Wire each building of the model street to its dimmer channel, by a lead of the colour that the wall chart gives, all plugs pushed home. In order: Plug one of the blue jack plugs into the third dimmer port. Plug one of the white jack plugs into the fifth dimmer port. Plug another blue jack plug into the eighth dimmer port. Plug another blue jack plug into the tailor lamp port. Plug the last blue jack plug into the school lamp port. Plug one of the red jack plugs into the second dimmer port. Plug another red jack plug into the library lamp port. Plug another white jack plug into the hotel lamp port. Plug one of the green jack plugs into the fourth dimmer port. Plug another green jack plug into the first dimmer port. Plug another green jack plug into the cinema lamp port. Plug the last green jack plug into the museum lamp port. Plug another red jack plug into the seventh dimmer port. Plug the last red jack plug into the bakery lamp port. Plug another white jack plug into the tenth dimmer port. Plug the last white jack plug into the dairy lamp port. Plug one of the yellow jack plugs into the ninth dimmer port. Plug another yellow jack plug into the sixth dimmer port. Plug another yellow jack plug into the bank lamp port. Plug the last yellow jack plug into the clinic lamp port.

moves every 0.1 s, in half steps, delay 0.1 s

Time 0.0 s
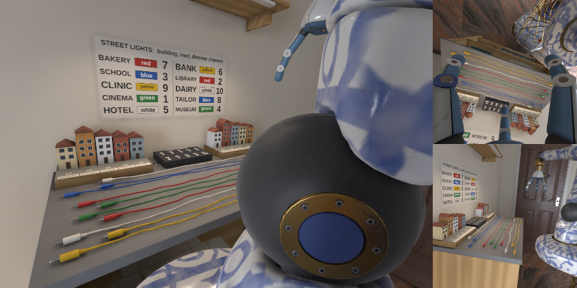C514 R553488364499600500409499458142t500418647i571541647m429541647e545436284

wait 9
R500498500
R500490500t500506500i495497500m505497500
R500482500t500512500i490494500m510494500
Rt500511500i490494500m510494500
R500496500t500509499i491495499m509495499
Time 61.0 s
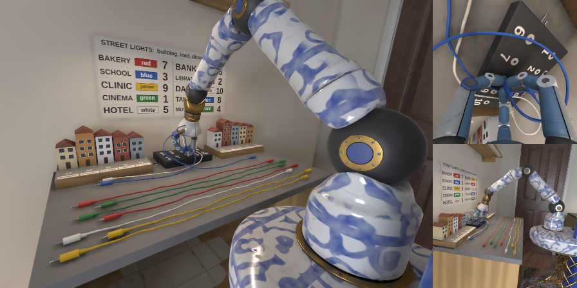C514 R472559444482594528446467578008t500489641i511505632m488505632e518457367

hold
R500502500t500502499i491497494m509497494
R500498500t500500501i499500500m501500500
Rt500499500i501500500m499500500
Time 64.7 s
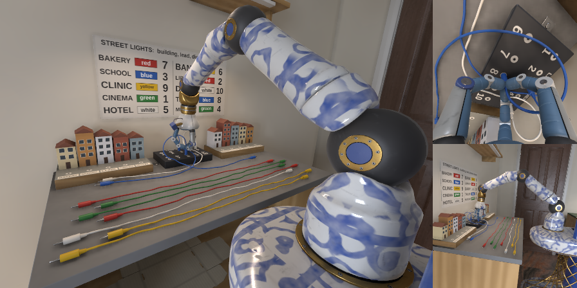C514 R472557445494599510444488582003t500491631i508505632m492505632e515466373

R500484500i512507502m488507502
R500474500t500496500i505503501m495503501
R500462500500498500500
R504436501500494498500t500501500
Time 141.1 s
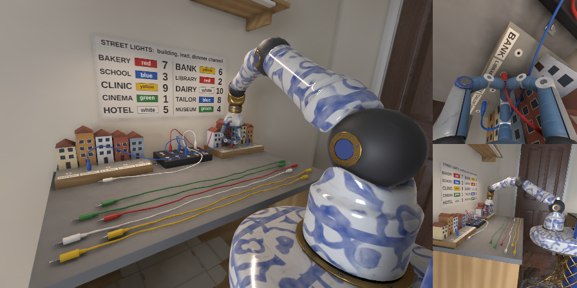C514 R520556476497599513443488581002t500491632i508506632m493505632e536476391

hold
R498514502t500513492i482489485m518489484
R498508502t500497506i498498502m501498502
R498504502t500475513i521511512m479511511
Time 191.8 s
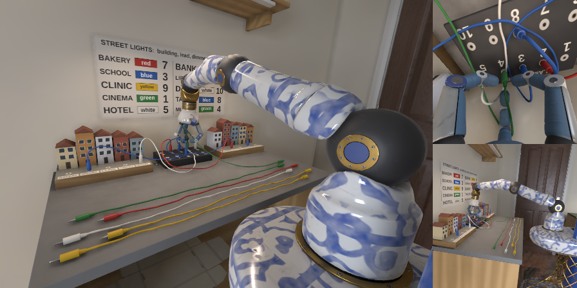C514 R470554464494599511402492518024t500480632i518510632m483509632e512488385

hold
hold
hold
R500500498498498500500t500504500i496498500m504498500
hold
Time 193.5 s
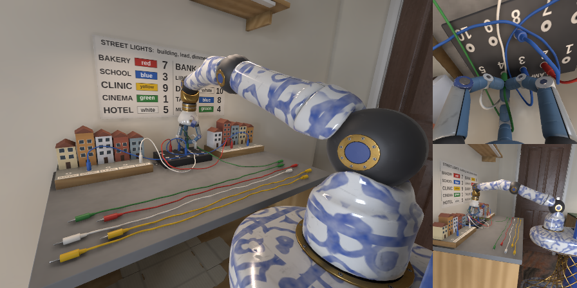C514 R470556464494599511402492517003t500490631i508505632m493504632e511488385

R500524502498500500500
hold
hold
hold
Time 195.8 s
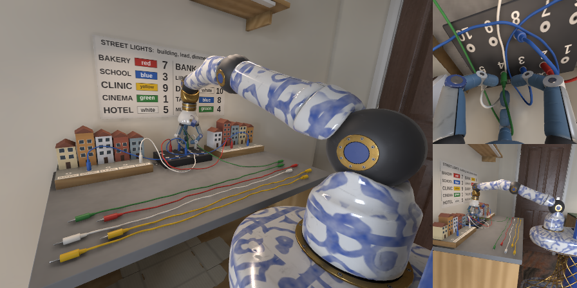C514 R470555464494599510402492517025t500479633i518510633m482510633e512488385

Rt500501500
hold
R500498500500498500500
hold
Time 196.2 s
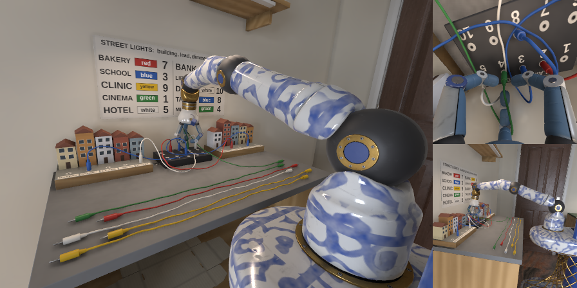C514 R470554464494599510402492517024t500480633i518510633m483510633e512488386

hold
Rt500503500i497498500m502499500
R500500502502502500500t500505500i495497500m504498500
Rm504498500
Rt500504500i495497500m504498500
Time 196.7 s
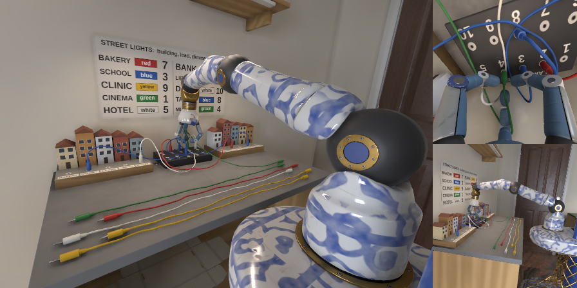C514 R470554464494599511402492517018t500484633i515508633m485508633e512487385

R500502498t500504500i495497500m504498500
Rt500504500i495497500m504498500
R500504500t500504500i495497500m504497500
R500506500t500505500i495497500m504497500
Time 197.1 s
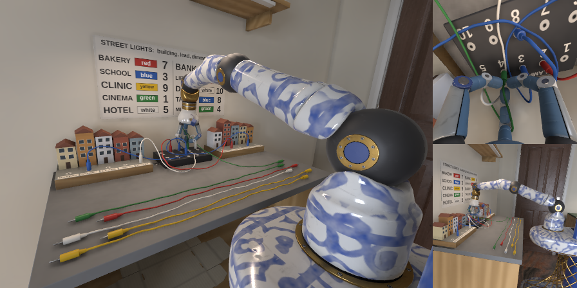C514 R470554464494599511402492517008t500488633i510506633m489506633e512487385

R500508500t500502500i495497499m504497500
R500510500i499499499m501500500
R500516500t500507495i491494492m509495493
R500520500t500513491i484490485m516491486
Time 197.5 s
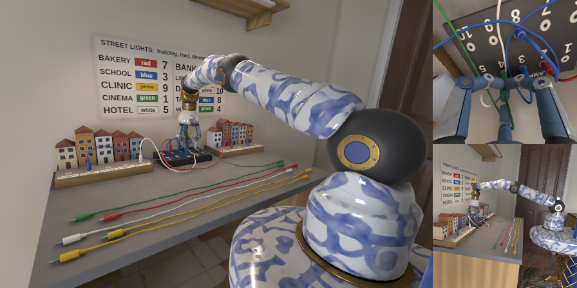C514 R470555464494599511402492517002t500490633i507504633m492505633e512487385

R500522502t500517487i478487479m521488480
R500526502
hold
hold
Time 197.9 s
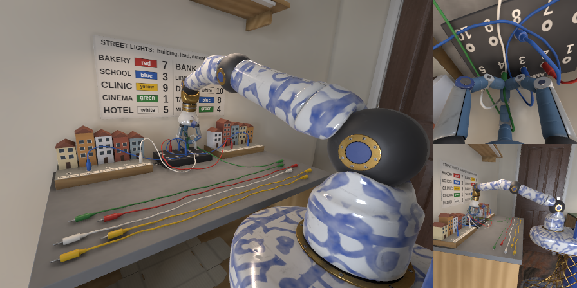C514 R470556464494599511402492517002t500491632i507505632m492505632e512487385

R498524502
hold
R498522502
R500508502
R500492500
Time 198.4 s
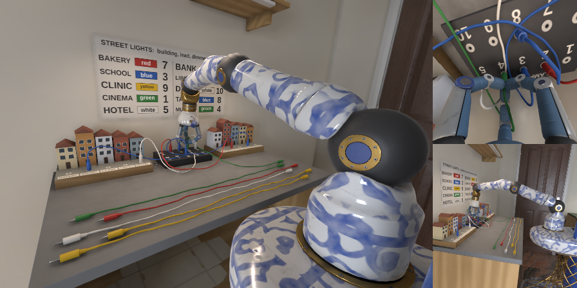C514 R470555464494599511402492517002t500491632i507505633m492505632e512487385

R500486500
R500482502
R500478502
R500480500
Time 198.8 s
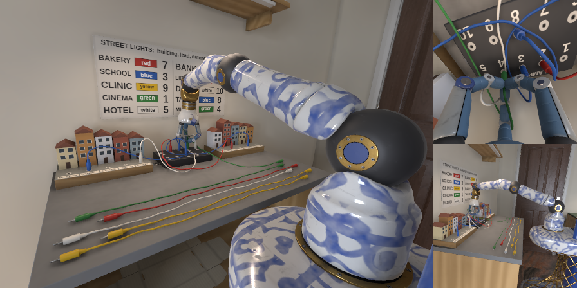C514 R470552464494599511402492517001t500491633i506504634m492504633e512487385

R500486500
R500488500t500516487i480488479m520489481
R502488500t500513490i483490484m516491486
R500492500
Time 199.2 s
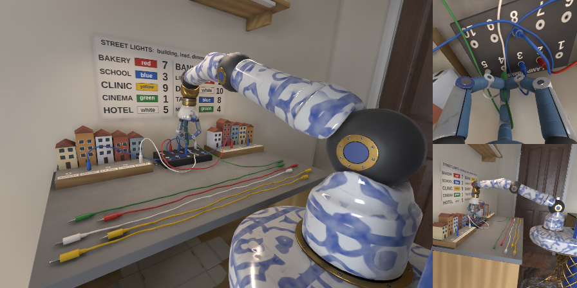C514 R470550464494599511402492517001t500491633i506504634m492504633e512487385

R500496500
hold
hold
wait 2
R503504496
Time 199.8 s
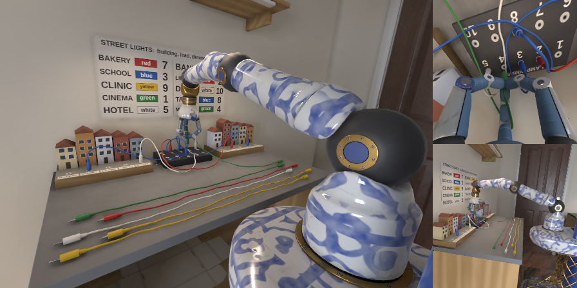C514 R470549464494599511402492517001t500491633i506504634m492504633e512487385

R507508495
R507512495
R507514495
R503510496
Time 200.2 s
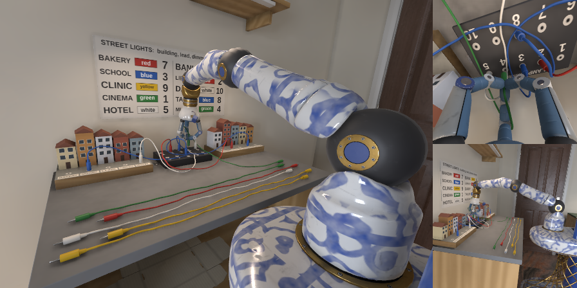C514 R471551463494599511402492517001t500491633i506504634m492504633e512484384

R500504498
R496502497
R491502494
R484502485t500515489i481489482m518490484
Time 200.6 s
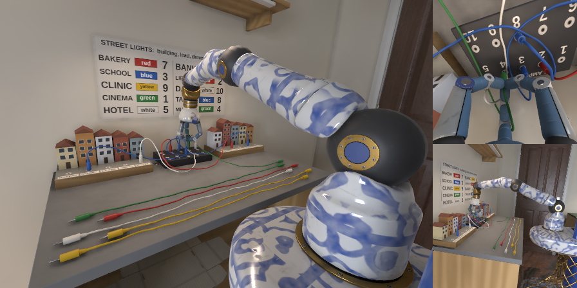C514 R471552462494599511402492517001t500491633i506504634m492504633e512483383

R480502478t500516488i480488480m520489482
R476502473t500515488i481489481m519489483
R478502474t500513490i483490484m516490486
R478502476t500514489i482489483m517490485
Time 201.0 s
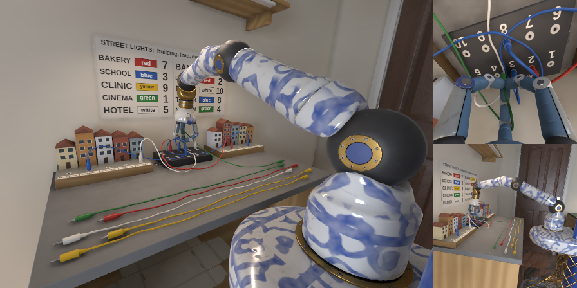C514 R467552458494599511402492517001t500491633i506504634m492505633e510481381

R485500481t500513490i483490484m516490486
R502496502t500515488i481489482m518489483
R518490524t500516487i480488480m520488481
R525486539t500515488i481489481m519489482
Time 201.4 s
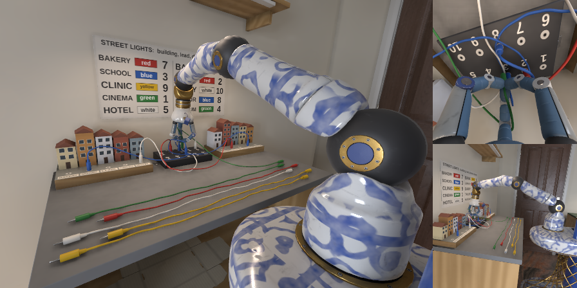C514 R466551457494599511402492517001t500491633i506504634m492505633e510480380

R525486541t500513490i483490485m517491486
R517490530t500514489i482490483m517490484
R509496516
Rt500513490i483490485m517491486
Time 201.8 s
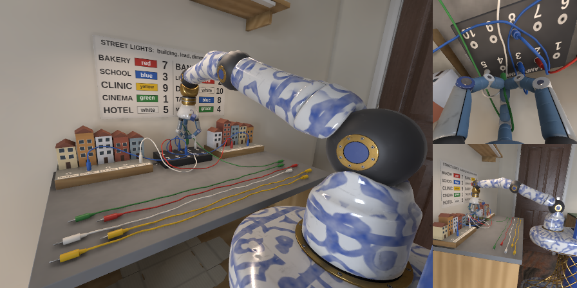C514 R470549464494599511402492517001t500491634i506504634m492505633e512486385

hold
hold
R500498500
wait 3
R499506492
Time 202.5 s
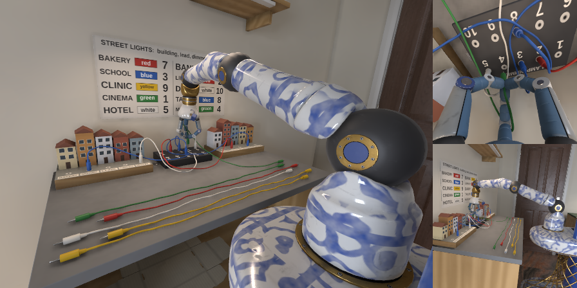C514 R470549464494599511402492517001t500491634i506504634m492505633e512486385

R498512487
R499512492
R500512500
R499510506
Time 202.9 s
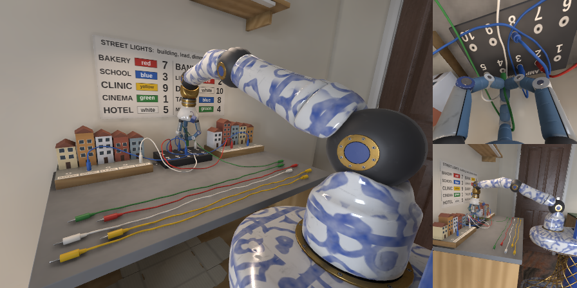C514 R470551462494599511402492517001t500491634i506504634m492505633e512484384

R497508506
R499510504
R501514504t500515488i481489482m518489483
R501512504t500516487i480488480m520488481
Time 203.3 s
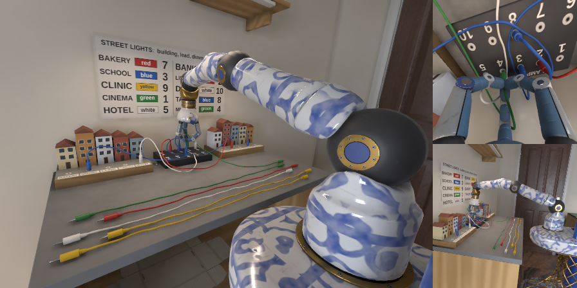C514 R470553463494599511402492517001t500491633i506504634m492505633e512486385

R502512502t500518485i478487477m522487478
hold
hold
hold
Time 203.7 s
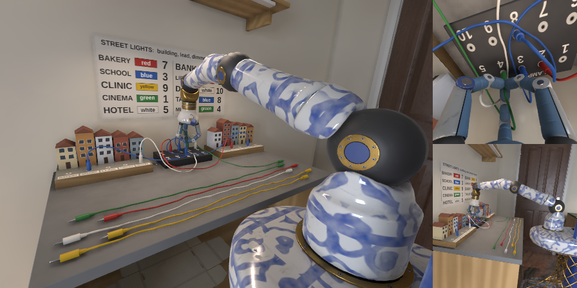C514 R470554463494599511402492517001t500491633i506504634m492505633e512487385

R500512502
R500518502
R502522502
R501526504
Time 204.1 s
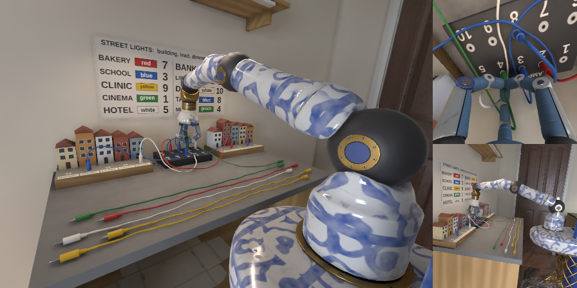C514 R470554463494599511402492517001t500491633i506504633m492505633e512487385

R499524504
hold
hold
R500512502t500515488i481489481m519489482
R500506502t500504494i493495490m508495490
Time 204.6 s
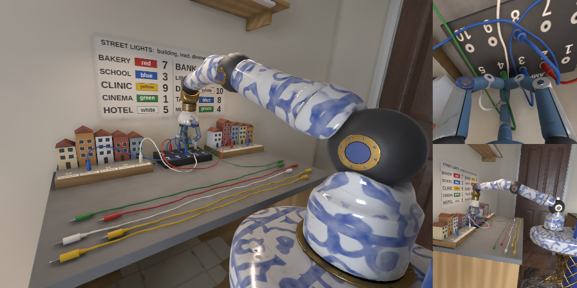C514 R470555464494599511402492517001t500491633i506504633m492505633e512487385

R500504502t500492499i507504498m494503498
R500500502t500487500i513507500m489506500
R500490500t500486502i515509502m488508502
R500482500t500493501i509506502m492505502
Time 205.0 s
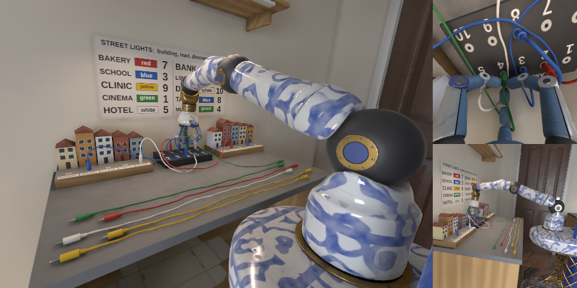C514 R470556464494599511402492517018t500481632i514508632m486508632e512488385

R500474500i503502501
R502464498500498500500m499500500
R509436496500496498500t500501500m501500500
R522414492501492496500m501500500
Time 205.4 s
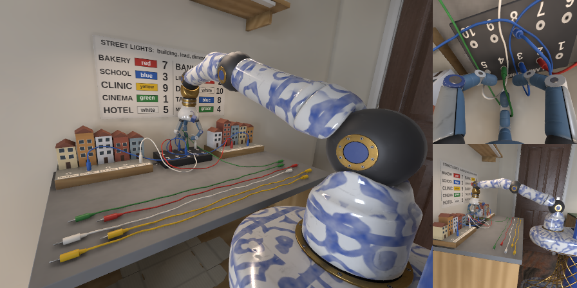C514 R470549464494599511402492516029t500477633i519511633m480511633e512486385

R560432484501484492500
R598460475502476488500
R619482469503474484500e536398446
R626494464501472484500e538414448
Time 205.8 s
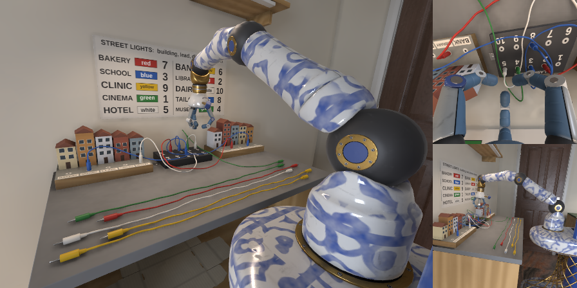C514 R489536459499599513400499500028t500478633i519511633m481511633e520466376

R628500464499472484500
R630500465499472484500
R628502466499472482500
R626506466499472482500
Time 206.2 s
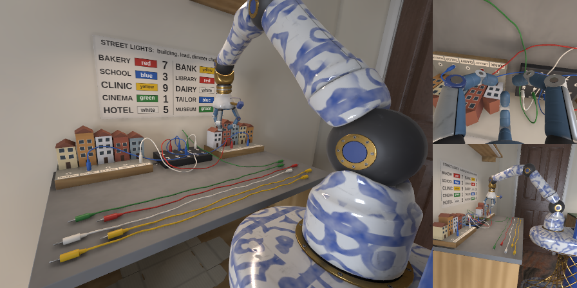C514 R513536453506599514402508482028t500478633i519511633m481511633e527454369

R626518466499472482500
R624530468499472484500
R619544469497472483500
R615554470497474483500
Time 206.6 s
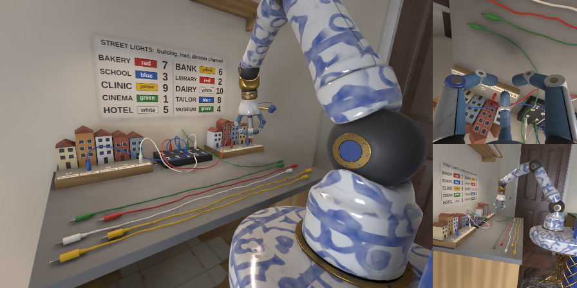C514 R543543445515598516411521460028t500478633i519511633m481511633e539445362

R602560474497478485500
R590562476496480487500
R571554480498484489500
R553540485499488492500
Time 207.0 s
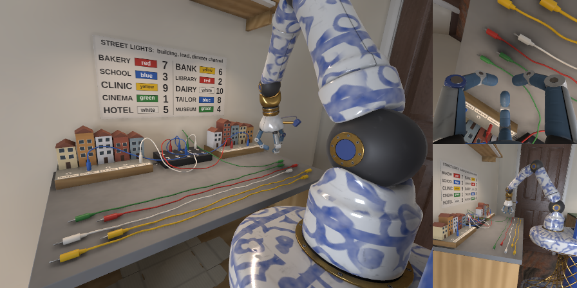C514 R561554440521596516419527447028t500478633i519511633m481511633e543445363

R532522490499494496500
R517512495498496498500
hold
hold
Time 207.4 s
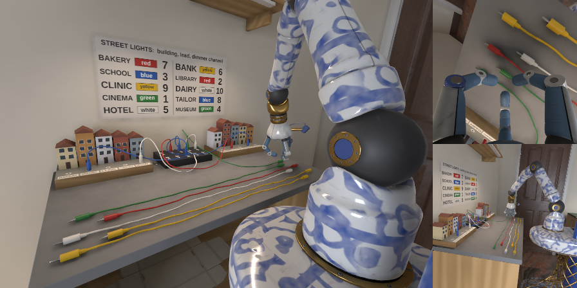C514 R567559438523596517423528443028t500478633i519511633m481511633e545446365

hold
R500500500
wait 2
R502510502500502500500
R505524505500504498500
R506534509502504498500
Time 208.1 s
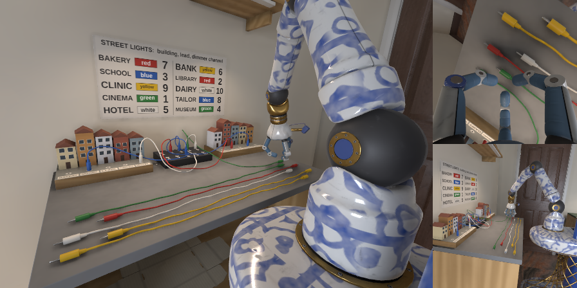C514 R567559438523596517423529443028t500478633i519511633m481511633e545447366

R506538509502504500500
R505532505
R504526503
R502518500
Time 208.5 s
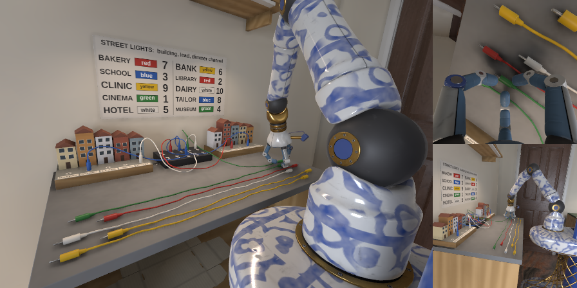C514 R569567440524596517421529446028t500478633i519511633m481511633e544451371

R500514502
hold
hold
R502504500i500501500
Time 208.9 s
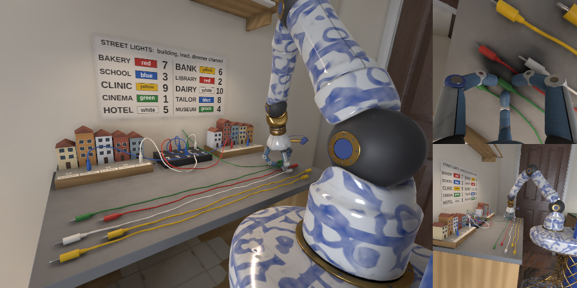C514 R569569440524596517421529446027t500478633i519510632m482511632e544452373

Rm499501500
hold
Rm499501501
Rt500503500i498500501m501499501
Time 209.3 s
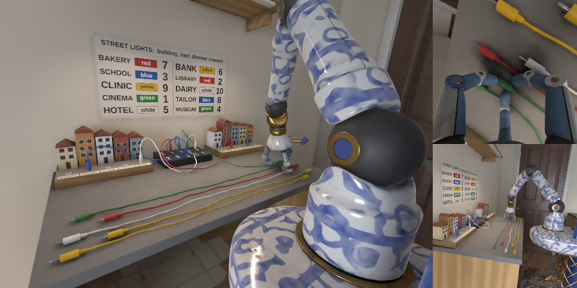C514 R569569440524596517421529446027t500478633i519510632m481511632e544452373

Rt500505500i496499501m503498501
Rt500505500m504498501
Rt500499499i496498500m504498500
Rt500497500i496498500m505498500
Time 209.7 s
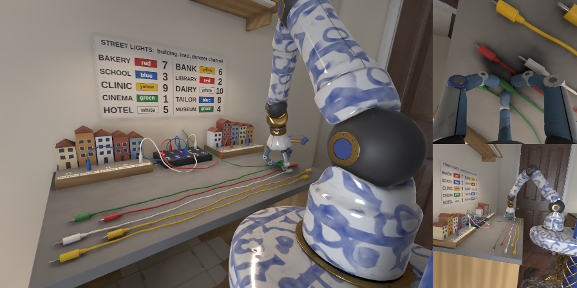C514 R569569440524596517421529446022t500482633i517510632m483509633e544452373

Ri496498500m505498500
Ri496498500m504498500
Ri496498501m504498500
Rt500501500i500501501m501500500
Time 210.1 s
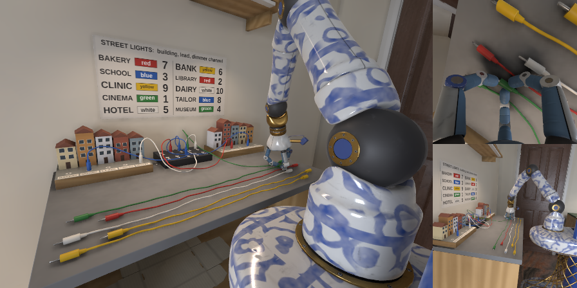C514 R569569440524596517421529446017t500479633i514507632m488507633e544452373

R502496500t500508496i492496495m508496494
R500488500t500514492i485492488m516491487e491496494
R496476497t500517490i479489482m521489481e490490486
R491468494m521489482e496486479
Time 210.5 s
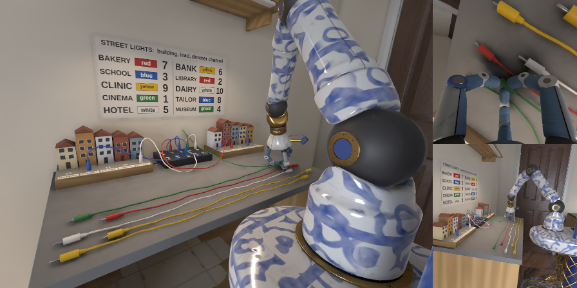C514 R569568440524596517421529446012t500483631i512506632m489505632e543451371

R487466492
R482468489t500514490
R484478489
R490486490
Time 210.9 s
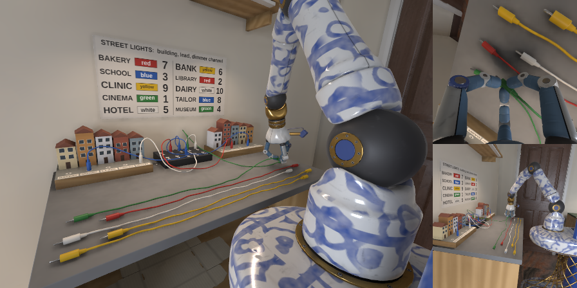C514 R565561438524596517421529446011t500484632i512506632m490505632e542447366

hold
hold
hold
hold
hold
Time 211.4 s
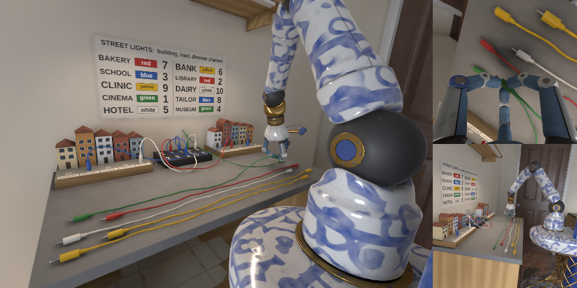C514 R565560437524596517421529446011t500484632i512506632m490505632e542447365

Rt500507506i486493489m515492488
Rt500508506
hold
Rt500506500i485495489m516494487
